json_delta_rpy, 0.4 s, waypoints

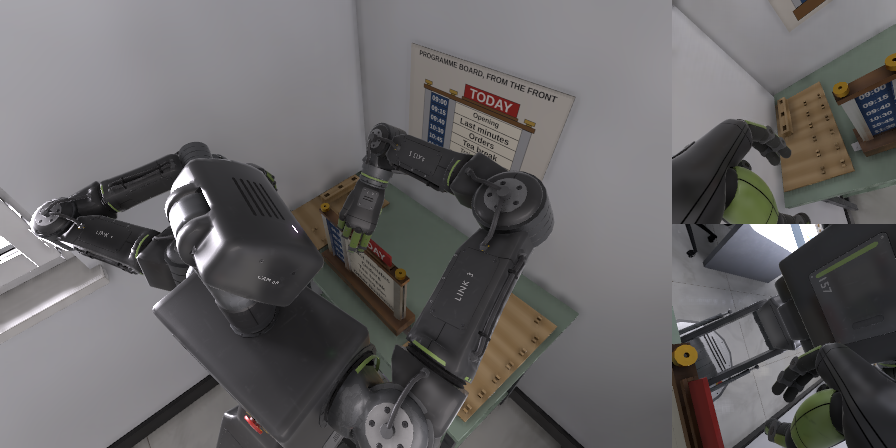R 321 65 327, -10 29 -95, -93 -37 -1, 24, tips 15 27 125, 24 66 126, 6 67 125, -10 40 66, -21 39 60. L 302 383 302, 0 0 -100, -100 1 0, 60, tips 15 -9 124, 24 -84 126, 6 -84 125, -10 -40 66, -22 -39 59. Base. Camera -59 -276 939, 47 50 -73, 63 -77 -12

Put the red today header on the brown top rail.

{"right": {"position": {"x": -40.4, "y": -13.7, "z": 4.4}, "rotation": {"roll": -4.5, "pitch": -1.4, "yaw": 30.0}, "grip": 0.63, "thumb": {"thumb_x": 0.0, "thumb_y": -18.2, "thumb_z": 0.0}, "index": {"index_x": 0.0, "index_y": 18.1, "index_z": 0.0}, "middle": {"middle_x": 0.0, "middle_y": 17.2, "middle_z": 0.0}, "ring": {"ring_x": -0.1, "ring_y": -0.1, "ring_z": -0.1}, "little": {"little_x": 0.2, "little_y": 0.0, "little_z": 0.0}}, "left": {"position": {"x": 0.2, "y": -0.6, "z": 0.0}, "rotation": {"roll": 0.2, "pitch": -0.1, "yaw": -0.2}, "thumb": {"thumb_x": 0.1, "thumb_y": 0.0, "thumb_z": 0.0}, "index": {"index_x": 0.0, "index_y": -0.2, "index_z": 0.0}, "middle": {"middle_x": 0.0, "middle_y": -0.2, "middle_z": 0.0}, "ring": {"ring_x": 0.0, "ring_y": 0.0, "ring_z": 0.1}, "little": {"little_x": 0.3, "little_y": -0.1, "little_z": -0.8}}, "base": {"forward": 0.0, "left": -0.2, "turn_left": 0.0}}
